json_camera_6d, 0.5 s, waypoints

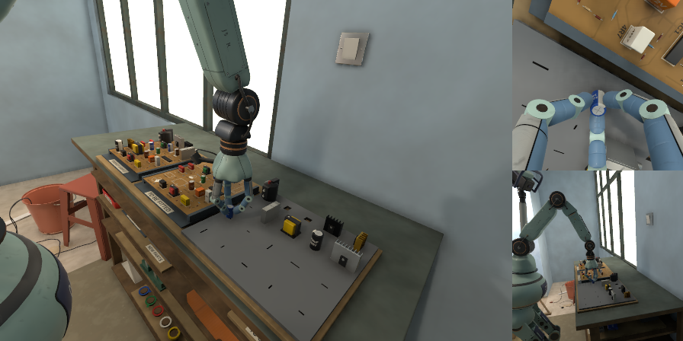R -65 91 607, -9 90 42, 69 -25 68, 15, tips 0 -15 146, 14 7 146, -14 7 146. Base. Camera 1197, 9 -90 -42
{"arm": {"position": [-0.065, 0.091, 0.607], "rotation": [-0.722, -0.353, 0.595, 0.686, -0.248, 0.684], "gripper": 0.015, "thumb": [0.000, -0.015, 0.146], "index": [0.014, 0.007, 0.146], "middle": [-0.014, 0.007, 0.146]}, "base": [0.000, 0.000, 0.000]}

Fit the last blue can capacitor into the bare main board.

{"arm": {"position": [-0.089, 0.018, 0.617], "rotation": [-0.918, -0.242, 0.316, 0.387, -0.359, 0.849], "gripper": 0.000, "thumb": [0.000, -0.012, 0.145], "index": [0.011, 0.006, 0.145], "middle": [-0.011, 0.006, 0.145]}, "base": [-0.001, 0.000, 0.000]}
